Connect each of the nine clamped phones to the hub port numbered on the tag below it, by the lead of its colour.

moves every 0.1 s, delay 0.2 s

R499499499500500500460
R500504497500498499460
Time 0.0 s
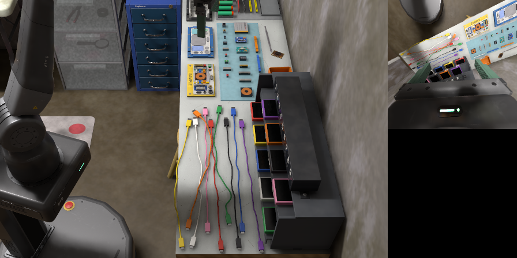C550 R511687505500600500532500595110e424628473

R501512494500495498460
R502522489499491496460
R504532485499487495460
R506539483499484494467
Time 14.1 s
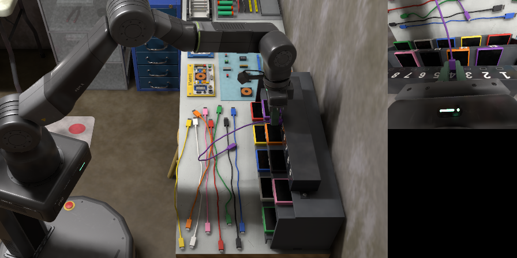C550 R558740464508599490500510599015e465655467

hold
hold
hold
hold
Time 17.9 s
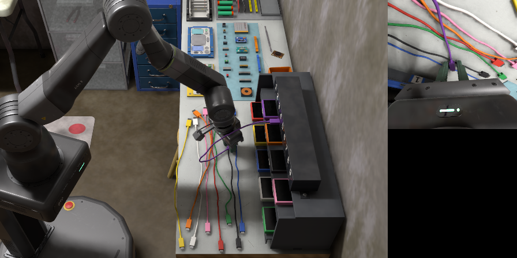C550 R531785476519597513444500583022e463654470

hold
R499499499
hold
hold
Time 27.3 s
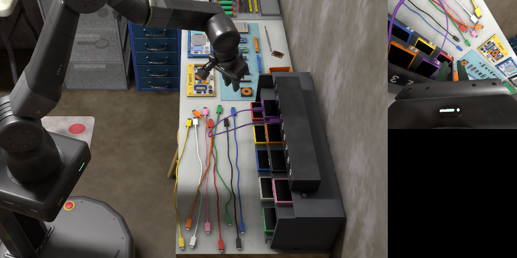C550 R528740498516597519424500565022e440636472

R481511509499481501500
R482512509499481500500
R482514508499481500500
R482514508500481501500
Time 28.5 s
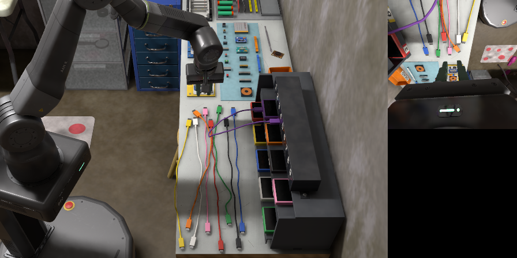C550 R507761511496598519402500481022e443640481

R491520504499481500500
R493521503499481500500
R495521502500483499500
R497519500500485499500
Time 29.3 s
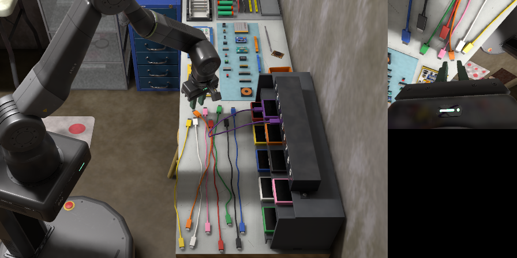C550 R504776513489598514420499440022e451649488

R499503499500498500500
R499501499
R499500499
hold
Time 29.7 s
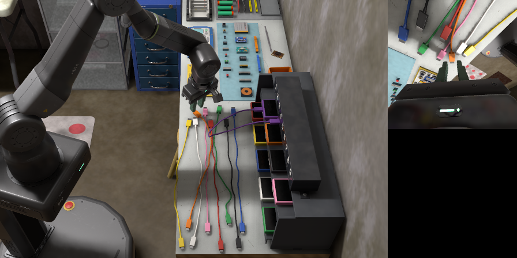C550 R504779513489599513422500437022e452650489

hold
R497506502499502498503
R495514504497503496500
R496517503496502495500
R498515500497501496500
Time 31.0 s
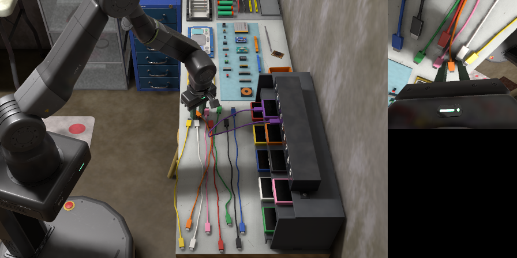C550 R504786512495600509420502440025e453653492

hold
hold
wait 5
R500492499500501500500
R502484498500503500500
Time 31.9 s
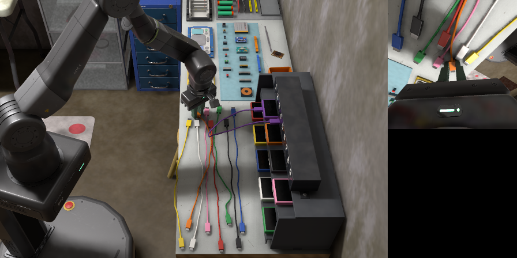C550 R504786512495600509420502440015e453653492

R504479497500509500500
R506479497500515500500
R507479498500517500500
R508478498501518500500
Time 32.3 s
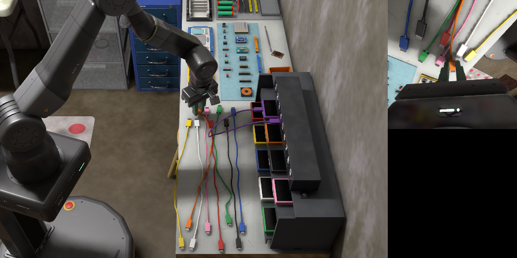C550 R506780511496600509415501448015e450649489

R509479497501519500500
R511480496501519500500
R511480497500518501500
R511480498500518501500
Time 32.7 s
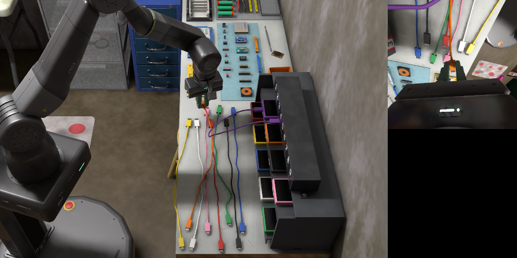C550 R511770510499599511403502477015e448645486

R512481498501519500500
R513482497501519500500
R514482496501518500500
R514482497501518500500
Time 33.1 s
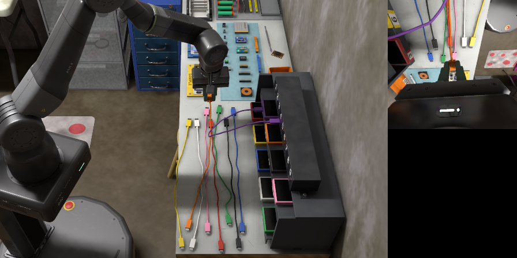C550 R516763509501599512400501502015e447644483

R514483497500518500500
R515483497500518499500
R516484497501519499500
R516484496501519500500
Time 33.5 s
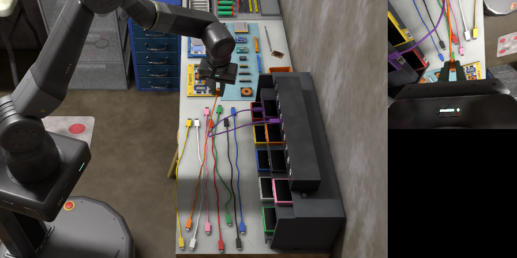C550 R522755508504599512404501529015e447643481

R516485496501518500500
R516486496501518500500
R517486495501518499500
R517487494500519499500
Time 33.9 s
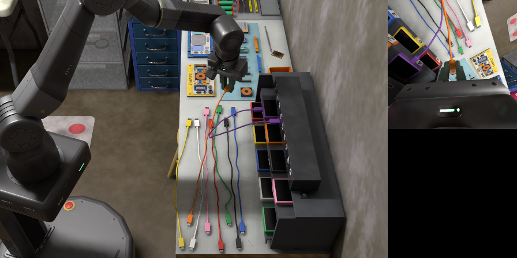C550 R530749506508599511416500555015e448643480

R518488493500519499500
R518489492501518500500
R517490489501518500500
R516491488501519499500
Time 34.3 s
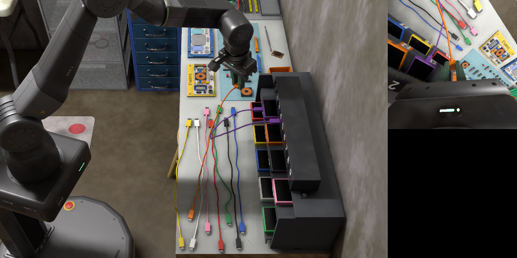C550 R538744504511599509435500576015e451645479

R515493486500519499500
R514495484500518499500
R512497482500518499500
R510497480501518499500
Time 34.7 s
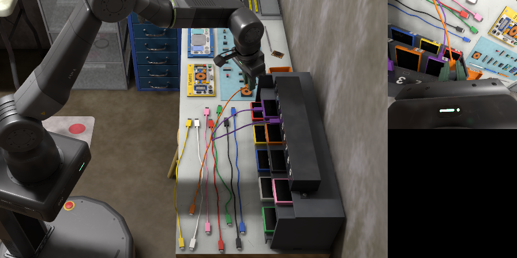C550 R546741497514599506463500593015e454647477

R508498479501518499500
R506499479500517499500
R505500482500515499500
R504501486500511500500
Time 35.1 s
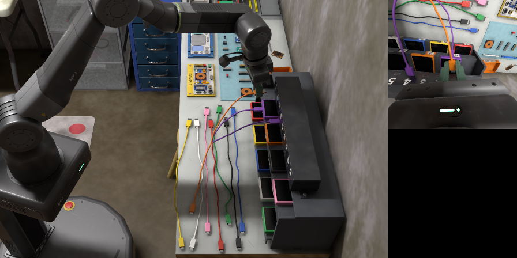C550 R551740489517599502489499599015e456648474

R505501489500505500500
R506501491
R504501494
R501500498500500500500
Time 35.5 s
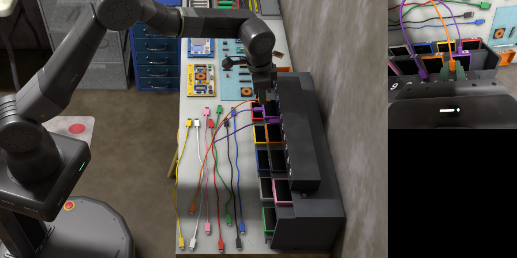C550 R553741484517599501499499600015e458649473

hold
hold
R499499499
hold
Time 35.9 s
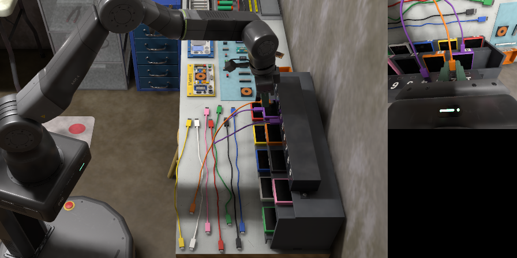C550 R554741483517599501499499600015e458649473

hold
R501499499
R504498499
R504499500
R503499500
R503499500
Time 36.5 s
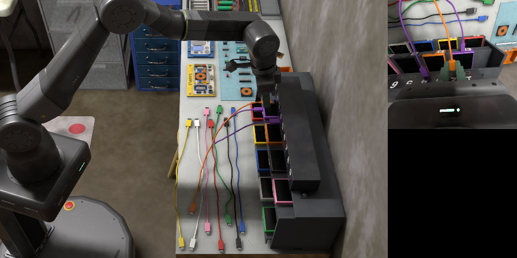C550 R556741483517599501499499600015e459651473

R504499499
R507499499
R509499499
R510499500
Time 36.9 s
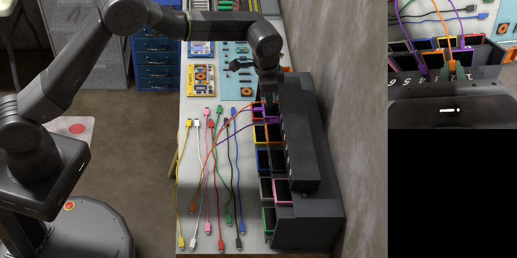C550 R557741483517599501499499600015e461653473

R510499500
R511499500
hold
hold
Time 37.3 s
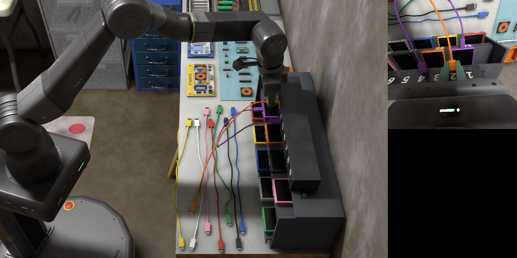C550 R558741483514599500500500600015e463655473

R506500499
R502500499
R499500499
R498499499
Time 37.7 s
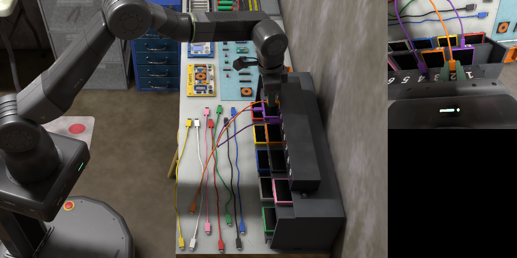C550 R558741483515599501500499600015e462654473

R498499499
R498499499
hold
hold
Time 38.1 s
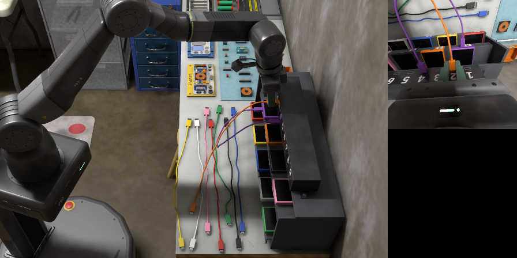C550 R558741483517599501499499600015e461653473

R498499499500500500510
R498499499500500500507
hold
hold
hold
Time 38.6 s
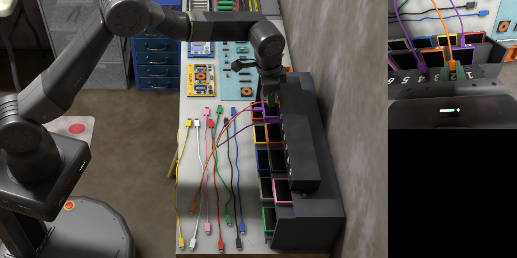C550 R558741483517599501499499600023e461652473

hold
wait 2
R495490500500502500500
R491480499500504500500
R487471498500509499500
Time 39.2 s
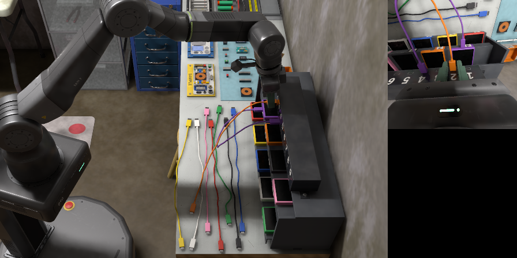C550 R557739483517599501501499600022e460652473

R484467496501515499500
R479467492501518499500
R475473485501519498500
R472486477500519498500
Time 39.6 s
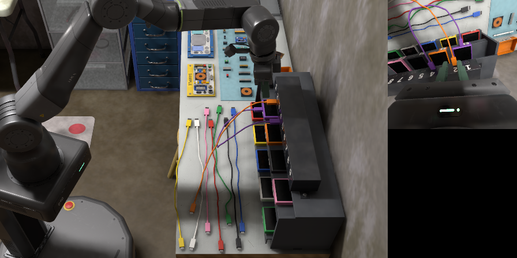C550 R551727482518598498520498598022e452643471

R471498472500519499500
R472508470500519499500
R473513470500519499500
R474516470500519499500
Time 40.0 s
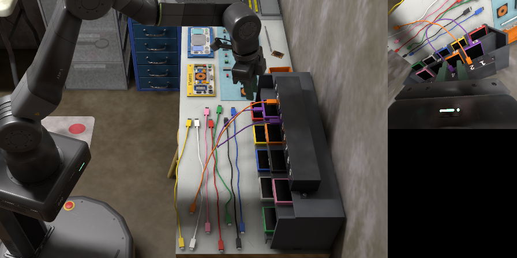C550 R538726469519598492551497586022e442635466

R475518470500519498500
R476519471500519498500
R477520471500518499500
R478521472499518499500
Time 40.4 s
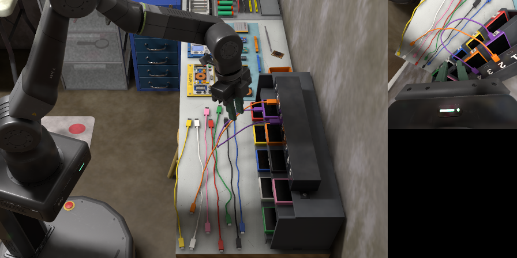C550 R527734456519597487573495568022e437631462

R478522472499519499500
R478523473499519498500
R478524473499519498500
R479525473499519499500
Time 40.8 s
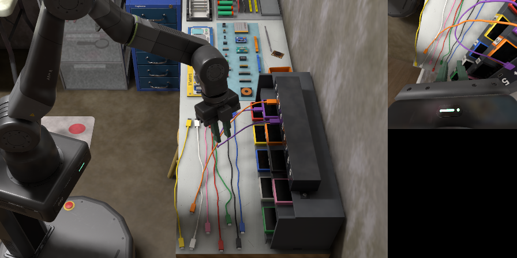C550 R519743446516597482588494548022e436631459

R480525474499519499500
R480526474499519499500
R480527475499519499500
R481528476499519499500
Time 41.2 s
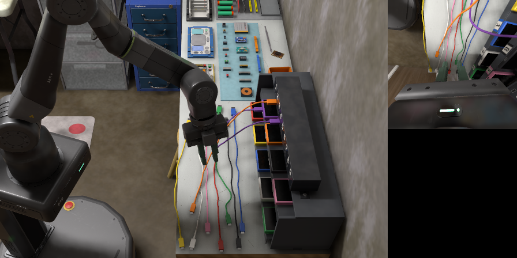C550 R509756433511596476598493517022e440632456

R482528477499518499500
R484528479499517499500
R487526483498516499500
R490522488498513499500
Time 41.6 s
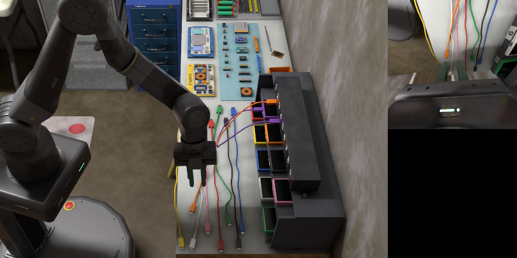C550 R502769424505596472599492490022e447637453

R493519492499510500500
R495514495500507500500
R498509498
R499504500500501500500
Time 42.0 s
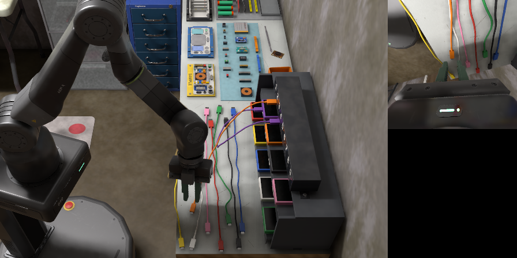C550 R500776421501596470597492477022e454642451

R499501500
R499500500
hold
hold
hold
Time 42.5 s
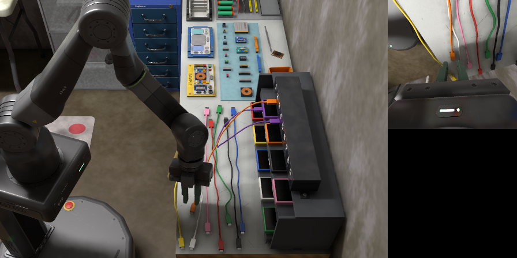C550 R500778420501595470597492476022e455643451

R500503500500500502500
R501508501500500504500
R501513501500500505500
R500515501500500506500
R499513500
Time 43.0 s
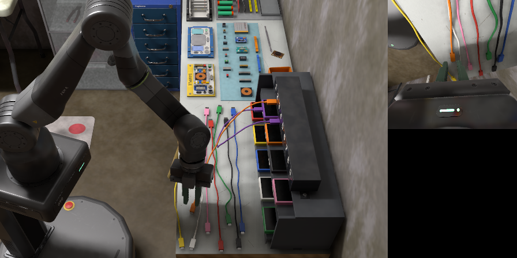C550 R501780421497595470597496476022e458646451

R499510500
R499505500
R499501500
hold
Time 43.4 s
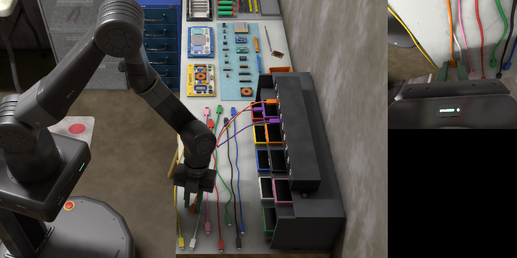C550 R501785421493595470597500476022e462650452

R499501499500500500478
hold
hold
hold
hold
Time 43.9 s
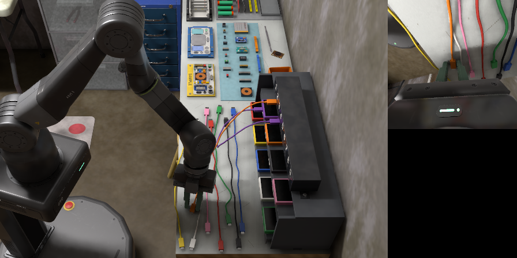C550 R501786421493595470597500476013e462650451

hold
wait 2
R498491500500498500500
R497481500500496500500
R492470500500491500500
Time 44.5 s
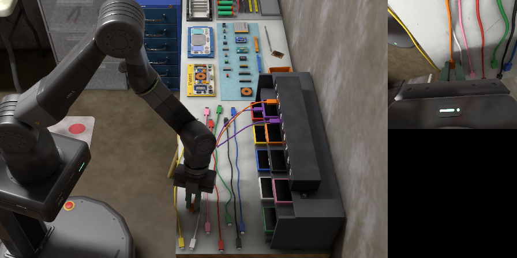C550 R501783421493595470598500478012e461649452

R487464501500485500500
R481463504500482500500
R477466507500482500500
R474469513500482500500
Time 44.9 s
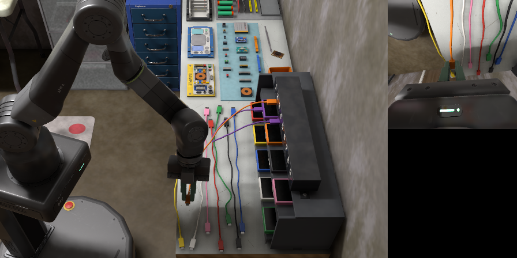C550 R494768422500595469600500501012e448637452

R474472519500481500500
R477476525500481500500
R482479531500481500500
R492483536500481500500
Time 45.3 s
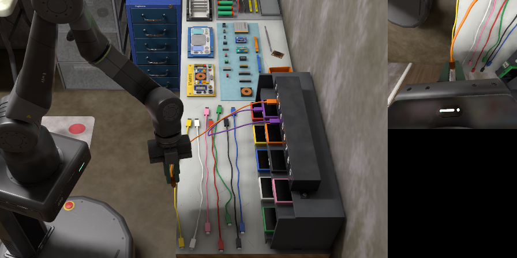C550 R485758430508595470597499526012e429627455

R501485538500481501500
R511488537500482501500
R520491535501482500500
R527494530501481500500
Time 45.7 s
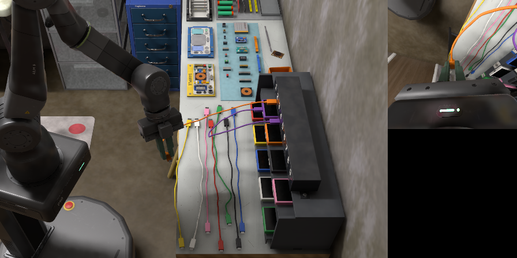C550 R485751446516595473585500552012e419623460

R532496526500481500500
R535497523500481500500
R537499520501481500500
R538500516501481499500
